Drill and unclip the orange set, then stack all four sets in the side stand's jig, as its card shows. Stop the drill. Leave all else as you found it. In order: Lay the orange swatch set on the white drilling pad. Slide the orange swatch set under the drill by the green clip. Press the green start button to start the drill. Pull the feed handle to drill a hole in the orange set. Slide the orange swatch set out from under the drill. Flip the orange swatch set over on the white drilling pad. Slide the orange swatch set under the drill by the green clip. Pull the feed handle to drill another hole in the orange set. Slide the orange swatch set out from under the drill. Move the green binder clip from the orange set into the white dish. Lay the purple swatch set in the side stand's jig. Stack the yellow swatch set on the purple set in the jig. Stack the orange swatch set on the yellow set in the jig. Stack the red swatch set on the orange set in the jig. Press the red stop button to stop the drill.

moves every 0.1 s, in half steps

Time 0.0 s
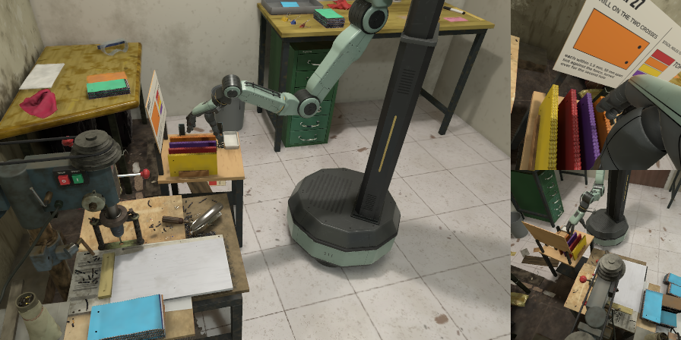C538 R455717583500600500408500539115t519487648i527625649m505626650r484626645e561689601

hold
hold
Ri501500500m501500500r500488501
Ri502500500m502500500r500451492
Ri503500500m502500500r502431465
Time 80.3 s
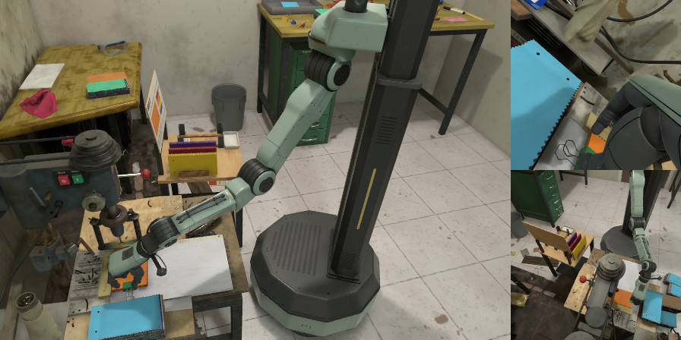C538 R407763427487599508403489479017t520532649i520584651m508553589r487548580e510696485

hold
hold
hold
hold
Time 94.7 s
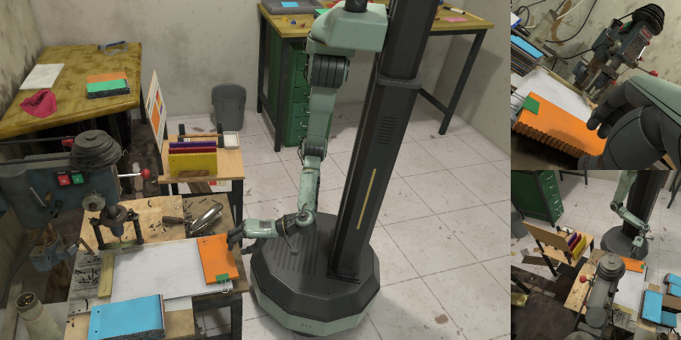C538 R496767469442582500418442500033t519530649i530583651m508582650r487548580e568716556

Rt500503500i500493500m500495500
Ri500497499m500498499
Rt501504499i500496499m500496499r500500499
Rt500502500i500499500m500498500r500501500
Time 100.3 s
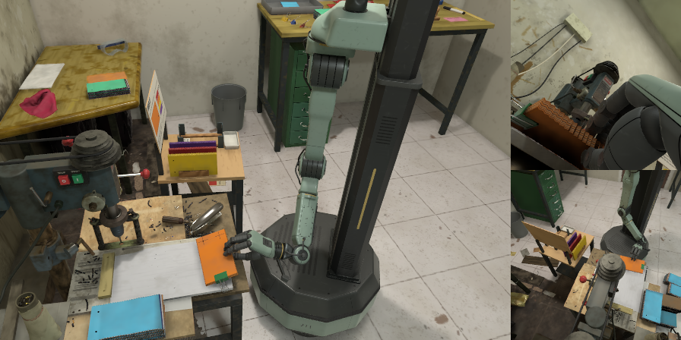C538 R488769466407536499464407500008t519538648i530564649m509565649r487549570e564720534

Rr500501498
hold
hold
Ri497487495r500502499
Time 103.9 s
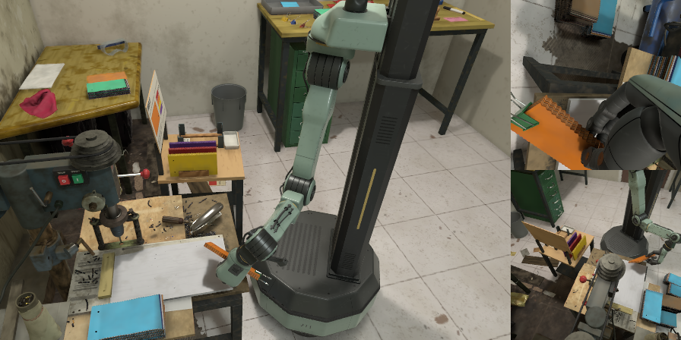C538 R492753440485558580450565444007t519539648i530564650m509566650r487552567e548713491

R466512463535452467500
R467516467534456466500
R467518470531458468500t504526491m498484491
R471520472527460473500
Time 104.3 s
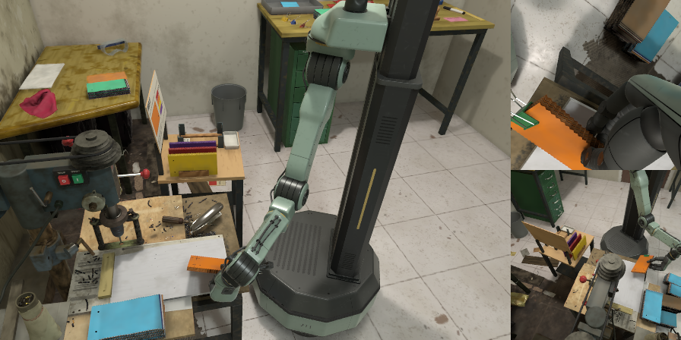C538 R484756434472543586483586451007t520538648i530564650m509565649r487552567e539704476

R473520475524462476500
R474520477522464476500
R478518482518470478500
R485514487513478485500
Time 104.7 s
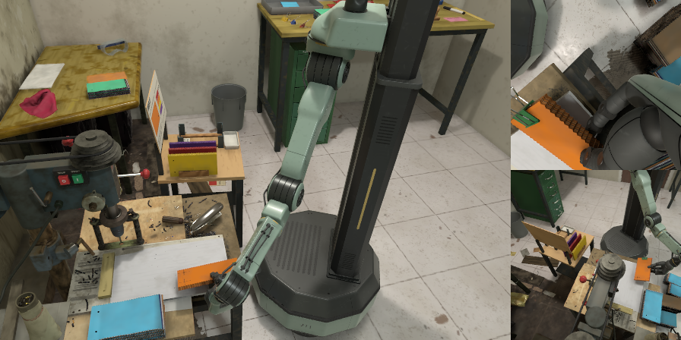C538 R477761429455534583513594469007t521538648i530564650m509564649r487552567e533694464

R491508492505486491500
Rt502527490
hold
hold
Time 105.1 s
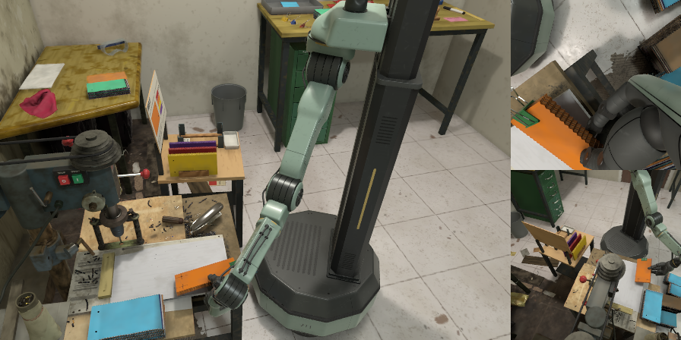C538 R477761428453534581517594470007t520538648i530564650m509564649r487552567e531692462

hold
hold
hold
hold
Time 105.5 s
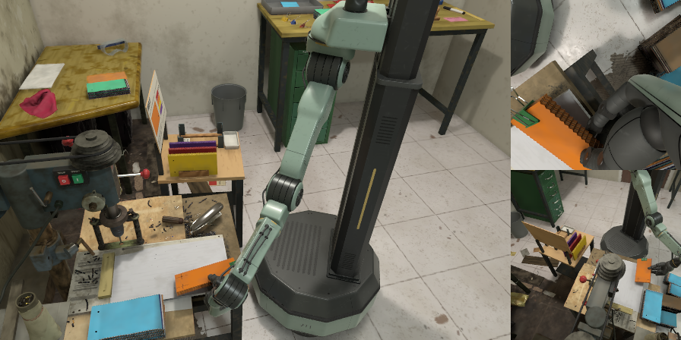C538 R477761428453535581517594470007t520538648i530564650m509564649r487552567e531692462

hold
hold
hold
hold
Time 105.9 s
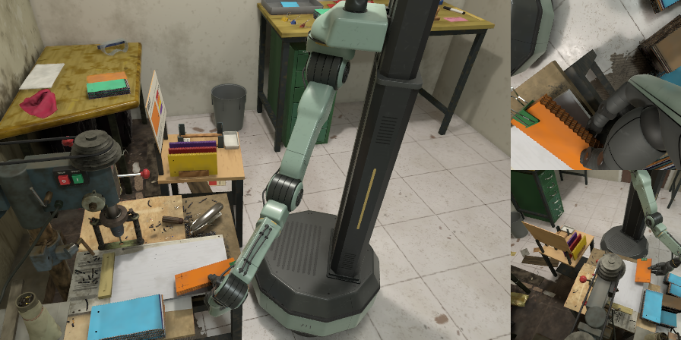C538 R477761428453535581517594470007t520538648i530564650m509564649r487552567e531692462

hold
hold
hold
R500508500t501527490i497487494
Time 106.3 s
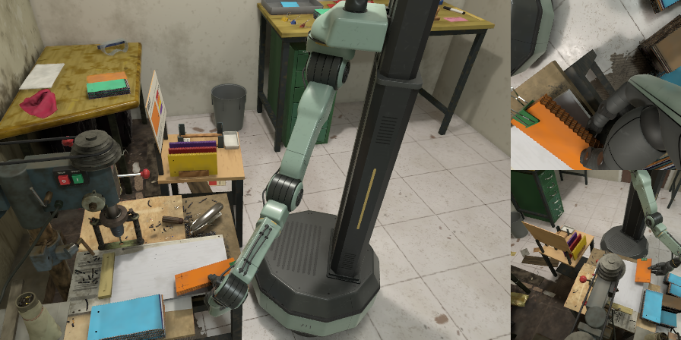C538 R477762428453535581517594470007t520538648i530564650m509564649r487552567e531692462

R500518500
R500520500
R500516497
hold
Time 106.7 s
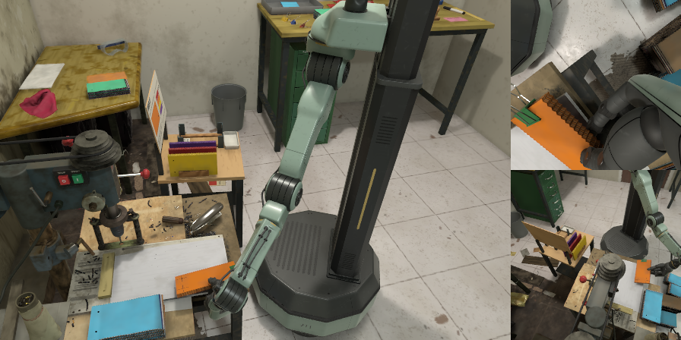C538 R477766427453534581517594470007t520538648i530565650m509564649r487552567e531690460

hold
hold
hold
hold
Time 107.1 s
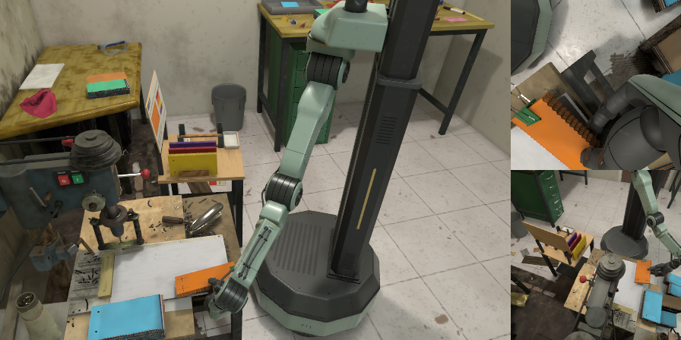C538 R477766427453534581517594470007t520538648i530565650m509564649r487552567e531690460

R500512503t500519494i499490496m498490495
R498526504t500505499i500497499m499497499
R498532504499500498500t500499500i499500500m501500500
R497532502495500497500i499500500m501501500
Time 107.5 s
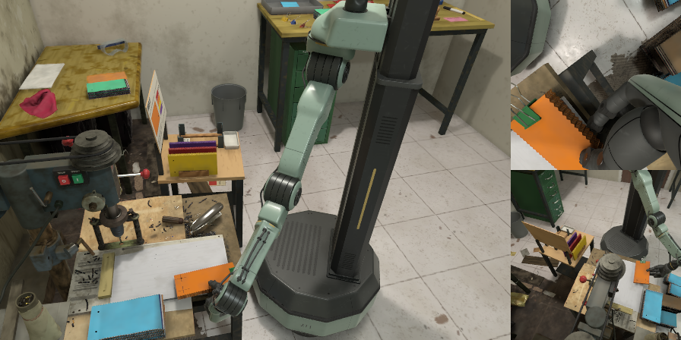C538 R476771428453535581517594470011t521537648i530567650m509566650r487552567e529688459

R497524505489500493500t499499499i499500499
R497512505484500490500t500499500i500500499m500501499
R496504508484498490500t500497500i500503499m500503499
R496500508484500490500t499493500i500510500m500510499r500498504
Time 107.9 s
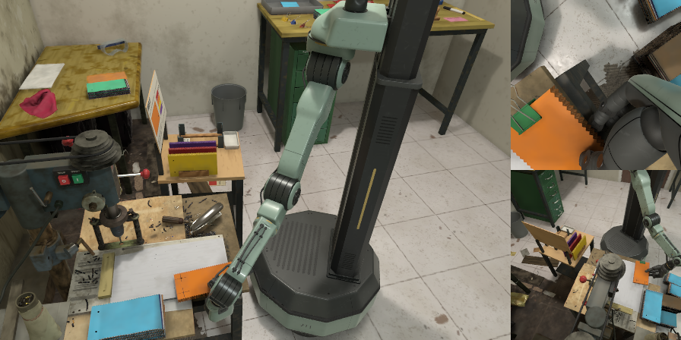C538 R476774429455547576524588460015t520534648i530568649m509569649r487552567e530694465

R495502509484500490500t499490500i501517500m499515500r500498506
R493502508485500491500t499489501i501523501m499514501r500499506
R495504507489500493500t500490501i501528501m499512501r500499507
R497498500491500495500t500492500i500514500m500509500r500499506
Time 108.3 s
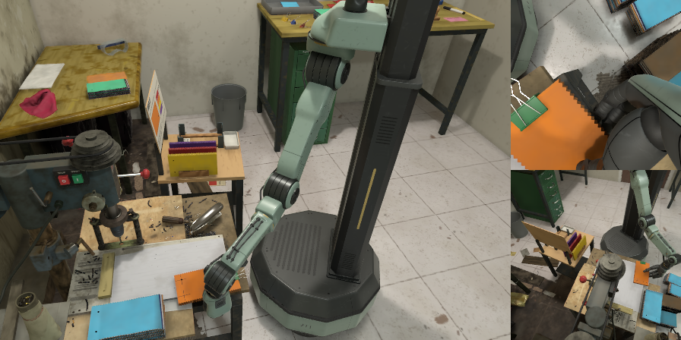C538 R475775430459557571529582451050t519521649i531593649m508587650r487549576e530699473

R501494489t500496500i500502501m500506500r500499505
R504490479t500499500i500496501
R504480476496500498500t500502500
R504470482493500495500t500503500i500498500
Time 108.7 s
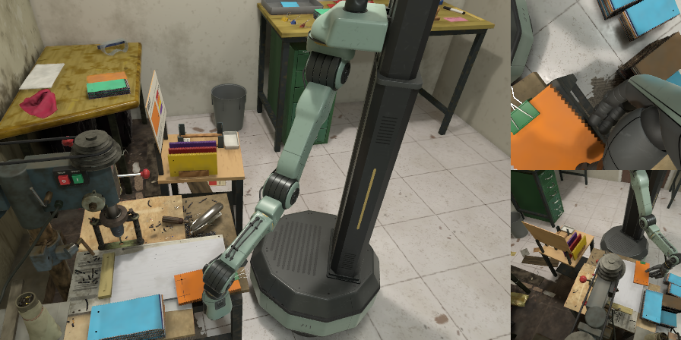C538 R476772426460561569531580448052t519520648i531592650m508591650r487548579e530699472

R500460490485500491500i500499500
R496458498480500488500
R497464505483502488500
R497472505485502491500
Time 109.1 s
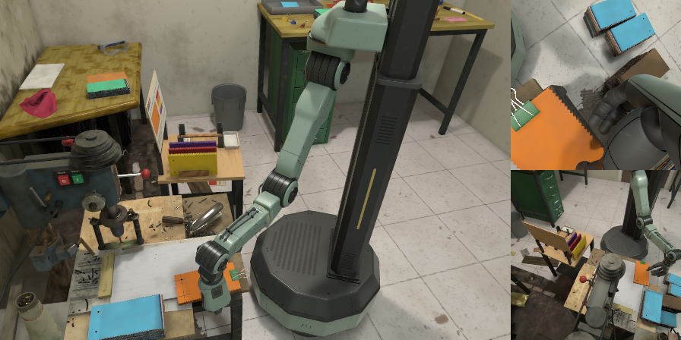C538 R475764425465572560536569438051t519521649i531591650m508591650r487548580e529701477

R498486504491500495500
hold
hold
hold
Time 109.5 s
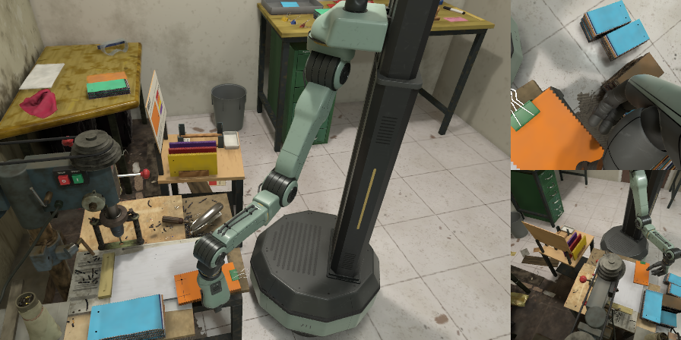C538 R475763425466574558538567436050t519521649i531591650m508591650r487548580e529703479

hold
hold
hold
hold
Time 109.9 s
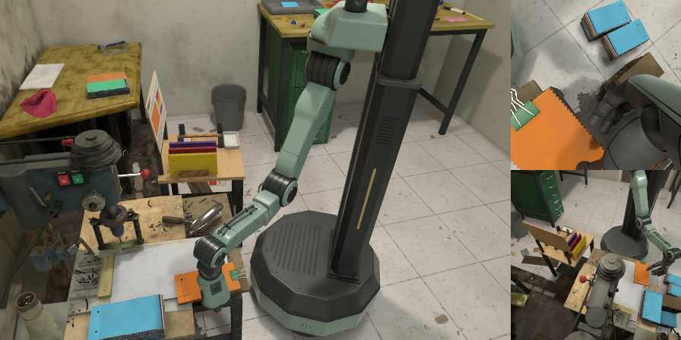C538 R475763425466574558538567436050t519521649i531591650m508591650r487548580e529703479

hold
hold
hold
hold
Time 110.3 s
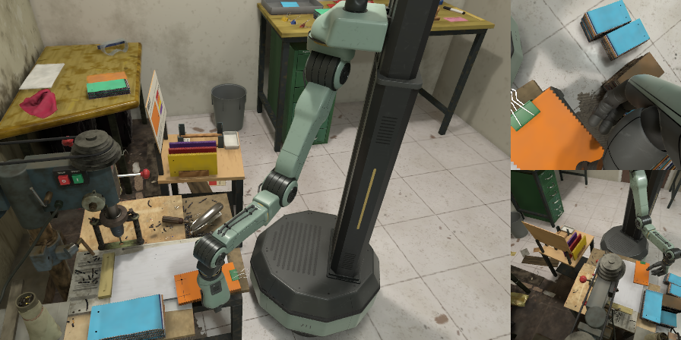C538 R475763425466574558538567436050t519521649i531591650m508591650r487548580e529703479

hold
hold
hold
hold
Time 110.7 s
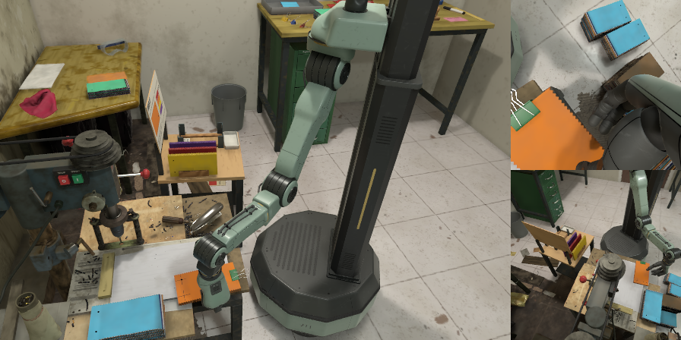C538 R475763425466574558538567436050t519521649i531591650m508591650r487548580e529703479

hold
hold
hold
hold
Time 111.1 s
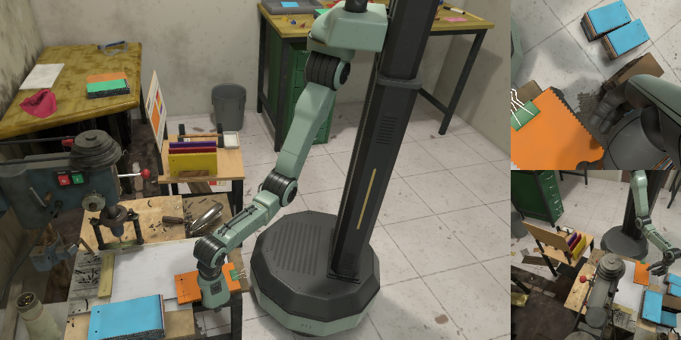C538 R475763425466574558538567436050t519521649i531591650m508591650r487548580e529703479

hold
hold
hold
hold
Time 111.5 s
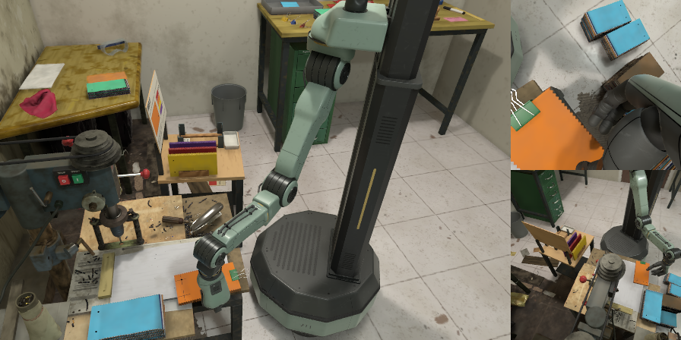C538 R475763425466574558538567436050t519521649i531591650m508591650r487548580e529703479

hold
hold
hold
Ri500501500
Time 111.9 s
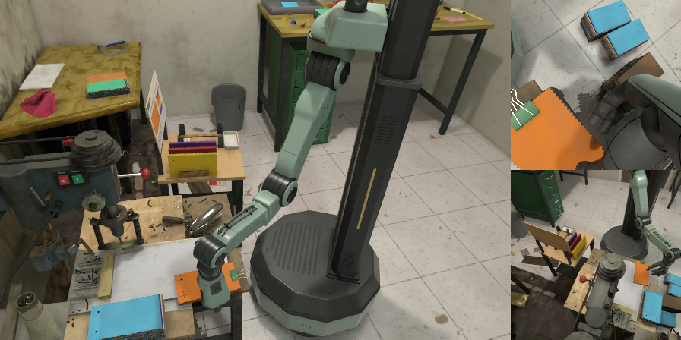C538 R475763425466574558538567436051t519521649i531591650m508591650r487548580e529703479

Rt500494501i499508502m499491496
Rt500482502i495519502m498471478
Rt500472500i494527499m499467460
Rt500474498i493523497m501477453
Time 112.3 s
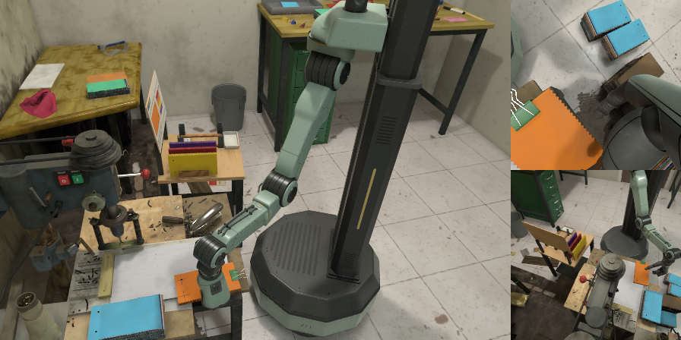C538 R475763425466574558538567436070t519498650i525616651m507558616r487548580e529703479

Rt500484497i493514497m501492470
Rm501496487
Rm500498492
hold
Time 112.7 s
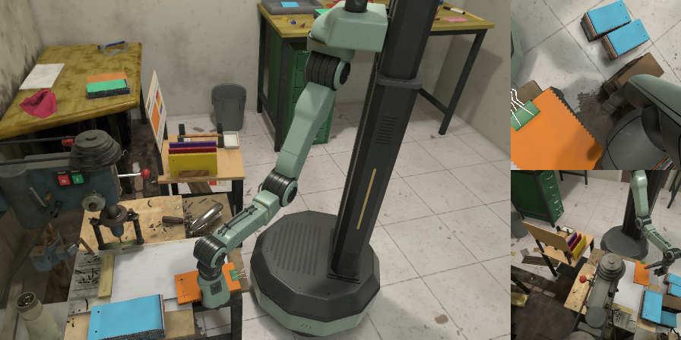C538 R475763425466574558538567436082t519487647i519624649m508552592r487548580e529703479

Ri500501500
hold
hold
R511502514489502499500t500507501i500498500
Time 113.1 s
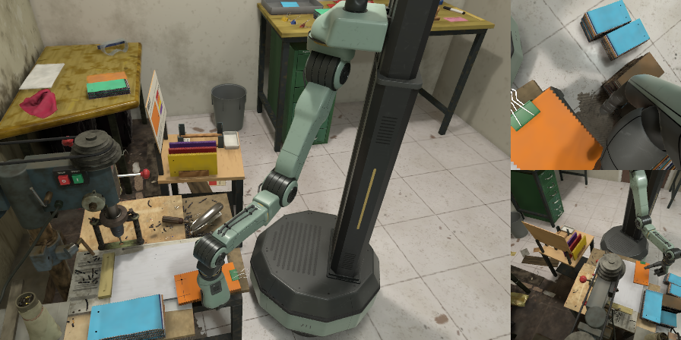C538 R476763425466575557538566435082t519488648i519625648m508552590r487548580e529703479

R523502530476502498500t500510501i500495501
R532502538466502499500t500512501i500492502
R534502540463504498500t500511500i500491501
R535504541463504498500t500511500i500490500
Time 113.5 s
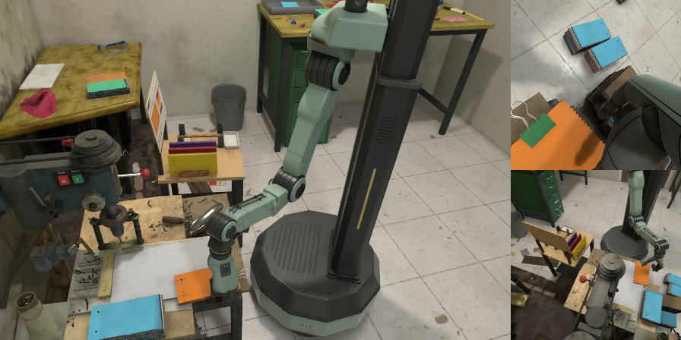C538 R483764432468587537536547419061t519503649i520614650m508552590r487548580e539713496

R537506544463504498500t500510500i500490500
R541506546462504500500t500511500i500490500
R544504550459504499500t500511500i500490500
R544504550457506500500t500510500i500489500
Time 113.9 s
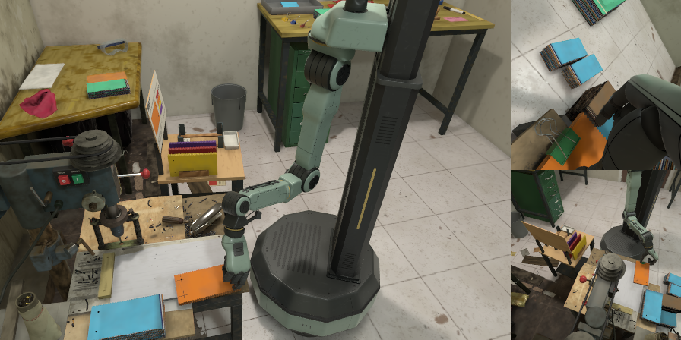C538 R492765441468594509533520408041t519517649i520601650m508552590r487548580e554720517

R543504548460506501500t500510500i500489500
R534502537470506501500t500509500i500489500
R523500526478504502500t500509500i500490500
R511502511488502501500t500508500i500490500
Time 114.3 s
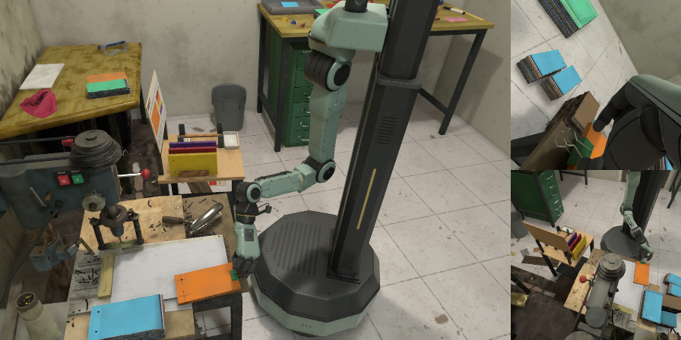C538 R498765447467594491530502405025t519527649i520589650m508552589r487548580e571720532

R504502505t500500499i500497500
R500500500t501510497i501487497m500501498r500500498
Rt500501500i500497500m500501500r500500501
Rt500501501i500498501r500500501
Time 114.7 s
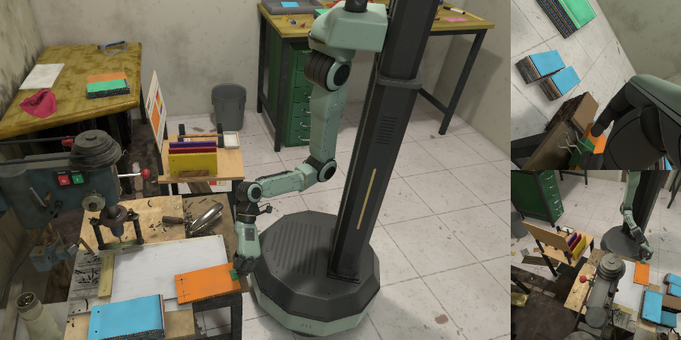C538 R499766448467594490529500404014t520533648i520580650m508553589r487548579e572720532

Rt500500501i500499500m500500501r500500501
Rt501514497i502485496m500500497r500500497
Rt500501500i500498500m500500501r500500499
Rt499496501i499505502r500500501
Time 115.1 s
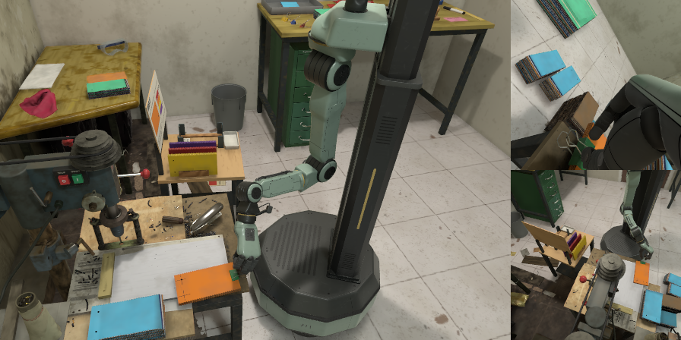C538 R499766448467594490529500404007t520538648i521574649m508552589r487548578e572720532

Ri499508502m500500502
hold
hold
R500516500
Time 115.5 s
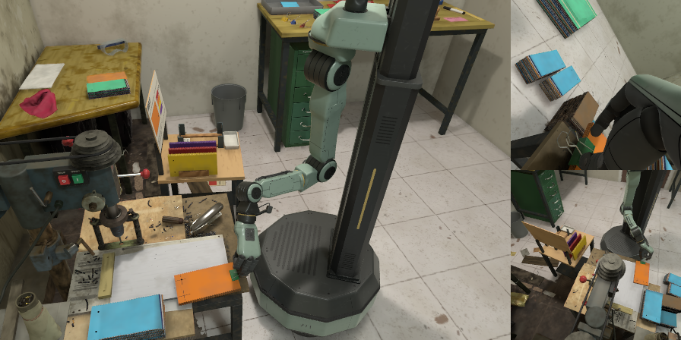C538 R499766448467594490529500404014t519533649i521579650m508553590r487549580e572720532

R500532500
R501534502
R500528500
R500516500
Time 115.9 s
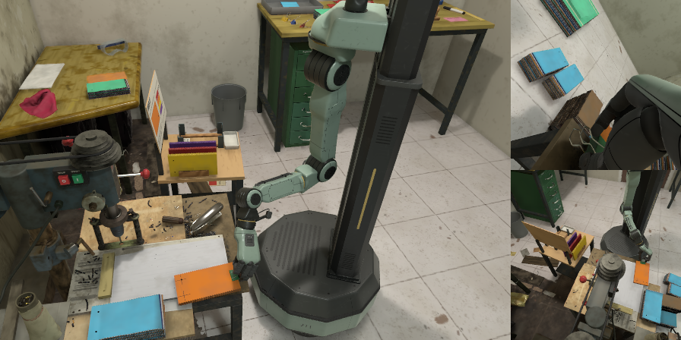C538 R499773448467594490529500404014t519533649i521579650m508553590r487549580e573720533

hold
Rt501500500
hold
hold
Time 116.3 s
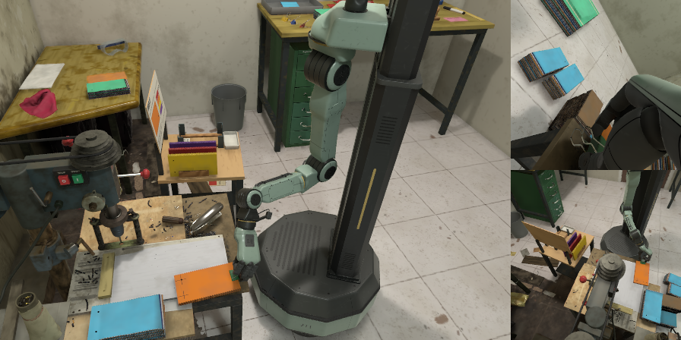C538 R499773448467594490529500404014t520533649i521579650m508553590r487549580e573720533

hold
hold
Rt500504500i500497500
Rt499505500i500495500
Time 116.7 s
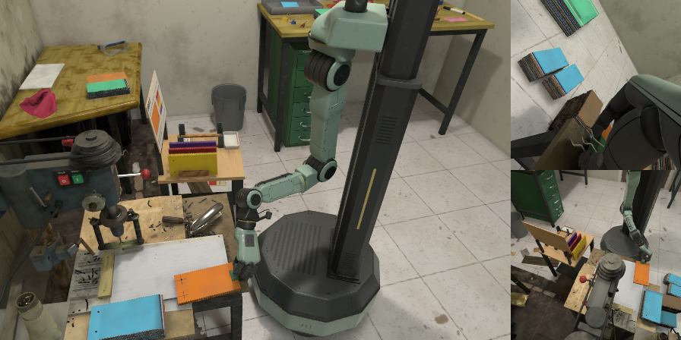C538 R499773448467594490529500404012t520535649i521578650m508552590r487549580e573720533

R500502500t499505500i500495500
Rt500504500i501495500
R500500500t500505500i501495500
Rt500499500i501495500
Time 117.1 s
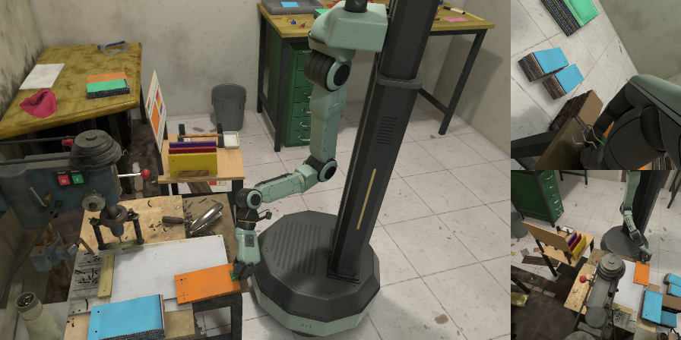C538 R499773448467594490529500404004t520539649i522572650m508552590r487549580e573720533

Ri500495500
Rt500504499i500497499r500500499
Rt501509498i501495498m500500497r500500497
Ri501496498m500500496r500500496
